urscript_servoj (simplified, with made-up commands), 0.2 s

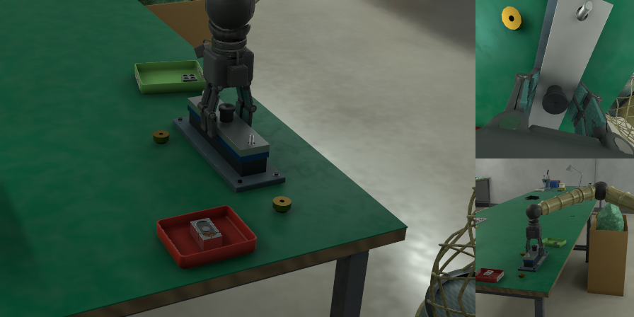R joints 106 25 72 91 105 79 -41, 790 -9 62, -1 0 -100, -97 -24 0, 58. Torso joints 461. Base. Camera 1086 1313 716, -21 -86 -47, -98 21 4
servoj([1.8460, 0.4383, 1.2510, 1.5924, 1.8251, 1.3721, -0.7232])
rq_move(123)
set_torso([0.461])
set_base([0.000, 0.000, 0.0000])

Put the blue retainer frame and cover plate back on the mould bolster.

servoj([1.8440, 0.4381, 1.2499, 1.5908, 1.8245, 1.3706, -0.7247])
rq_move(82)
